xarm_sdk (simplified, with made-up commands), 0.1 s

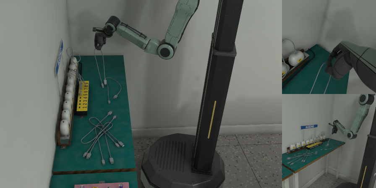R 632 -140 145, 24 9 -97, 44 -90 2, 0, tips 23 48 129, 26 63 132, 8 54 76, -13 52 68. Base. Camera 91 1732 1114, 11 -82 -56, -99 -16 4
arm.set_servo_cartesian([632.3, -140.2, 144.6, 178.6, -14.5, 26.2])
arm.set_gripper_position(0)
arm.move_thumb(22.5, 48.1, 129.2)
arm.move_index(25.7, 62.6, 131.7)
arm.move_middle(8.5, 53.7, 76.1)
arm.move_ring(-13.4, 52.2, 67.6)
base.move(0.0, 0.0, 0.0)

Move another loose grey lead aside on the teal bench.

arm.set_servo_cartesian([648.9, -177.1, 101.4, 178.6, -13.4, 25.7])
arm.set_gripper_position(2)
arm.move_thumb(24.6, 62.8, 120.2)
arm.move_index(28.6, 48.5, 121.6)
arm.move_middle(8.5, 53.8, 76.0)
base.move(0.1, 0.0, 0.0)
